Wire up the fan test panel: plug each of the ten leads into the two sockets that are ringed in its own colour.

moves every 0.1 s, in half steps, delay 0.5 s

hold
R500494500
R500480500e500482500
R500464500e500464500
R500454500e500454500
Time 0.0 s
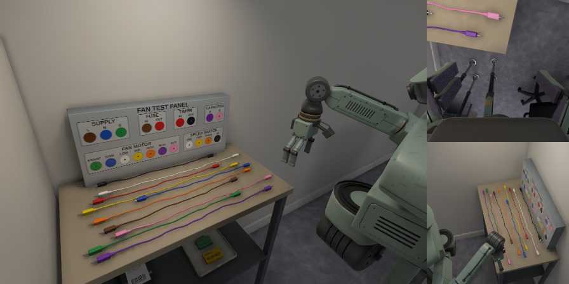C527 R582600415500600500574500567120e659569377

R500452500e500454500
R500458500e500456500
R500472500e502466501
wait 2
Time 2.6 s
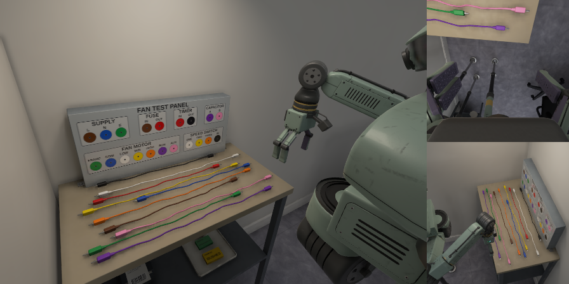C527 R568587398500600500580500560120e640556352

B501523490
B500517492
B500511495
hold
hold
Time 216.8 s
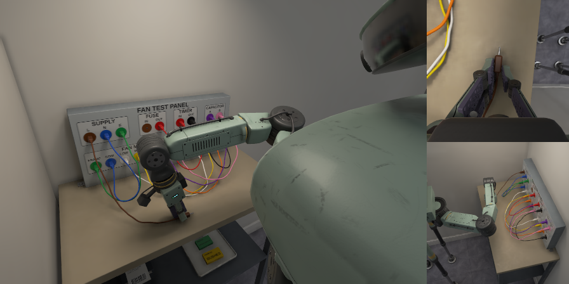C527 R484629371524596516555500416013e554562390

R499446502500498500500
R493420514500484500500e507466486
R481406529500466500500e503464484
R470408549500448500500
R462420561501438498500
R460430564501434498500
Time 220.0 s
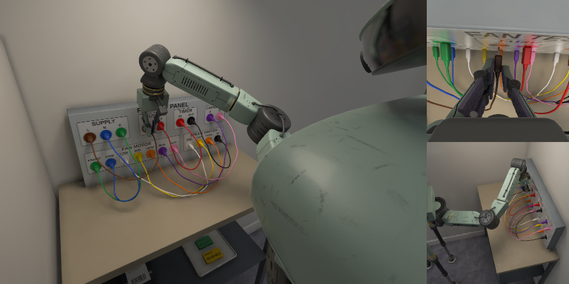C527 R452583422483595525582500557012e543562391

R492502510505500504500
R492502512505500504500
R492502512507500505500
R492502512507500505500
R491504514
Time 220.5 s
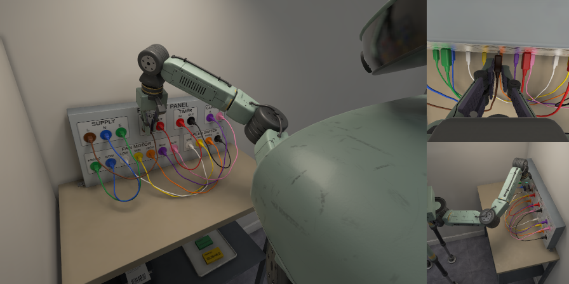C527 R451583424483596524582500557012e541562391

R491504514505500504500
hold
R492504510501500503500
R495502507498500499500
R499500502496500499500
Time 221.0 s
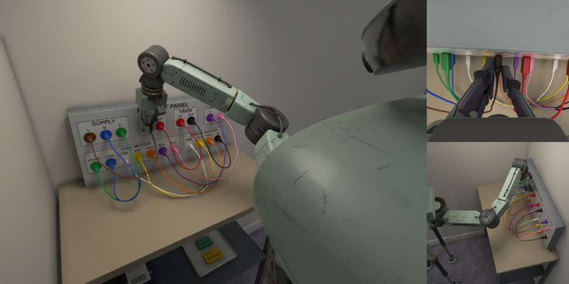C527 R450583425482594527582499557012e541562391

R500500500496500499500
R501500498496498499500
hold
hold
R501500498498500499510
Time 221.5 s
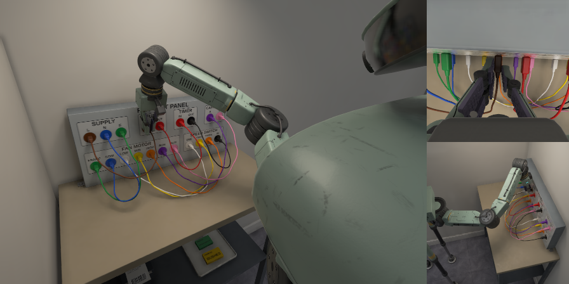C527 R450583425482595527582500557012e541562391

hold
R501500498500500500500
R500500500
R500496500
R503478497e500482494
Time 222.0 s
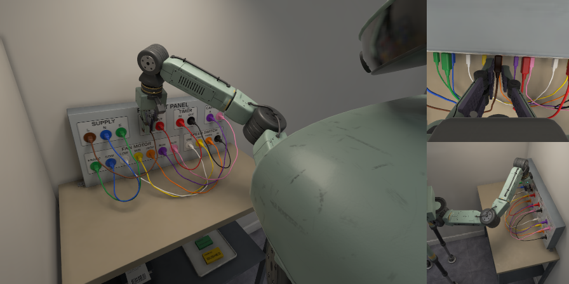C527 R450583425483595525582500557012e540562391

R510462489
R530462470502500501500
R550476450503502503500
R571484432507502505500e586498496
R583486421507502505540e596498492
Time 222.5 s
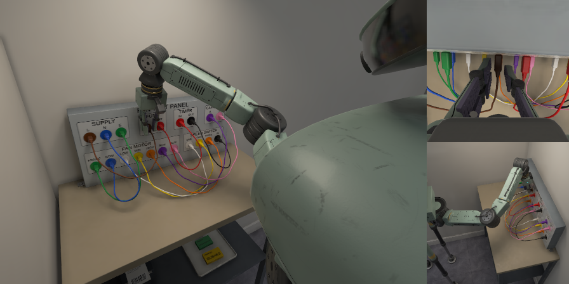C527 R450583425483595525582500557022e540562391

R587488414505502504540e594500486
R588490412505502504540e589504483
R587490414505502504540e597482464
R588490412505502504540e598476456
R588490412505502504540e584490460
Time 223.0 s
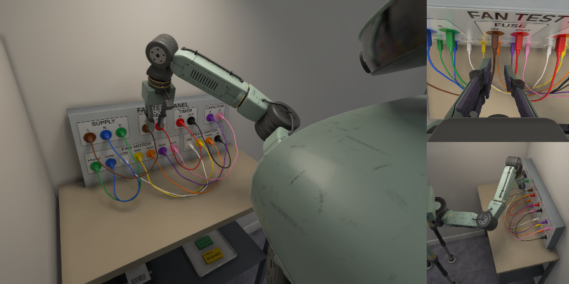C527 R459575415481594528582500557022e551559389

R588490412505502504540e580496458
R584492417504502501540e586484443
R576492423504502501540e576484442
R557494440502502501538e552498461
R539496463e528504480
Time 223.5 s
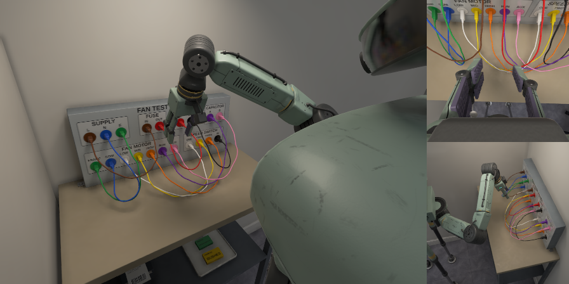C527 R482572393477591535583500555056e577556382

R519500483498500499500
hold
R500500500
hold
hold
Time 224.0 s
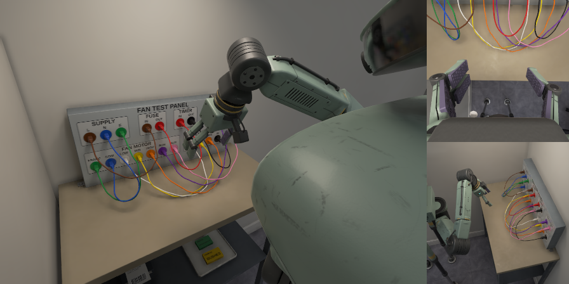C527 R502570372475588540584500554100e596555370

hold
hold
hold
hold
hold
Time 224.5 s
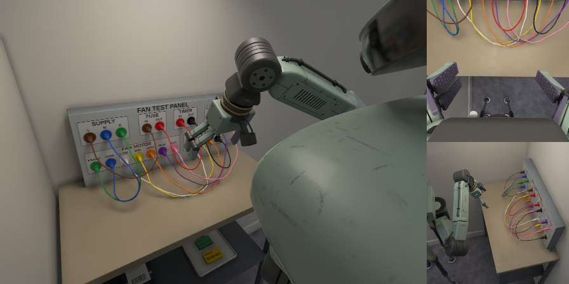C527 R504570370475588539584500554120e598555369

hold
hold
hold
hold
hold
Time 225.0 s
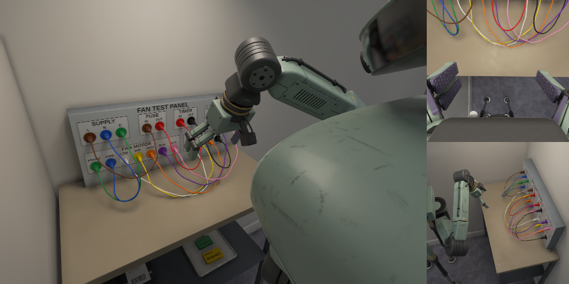C527 R504570370475588539584500554120e598555369

hold
hold
hold
hold
hold
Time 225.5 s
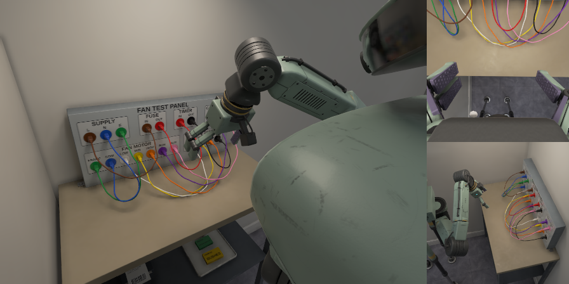C527 R504570370475588539584500554120e598555369

done
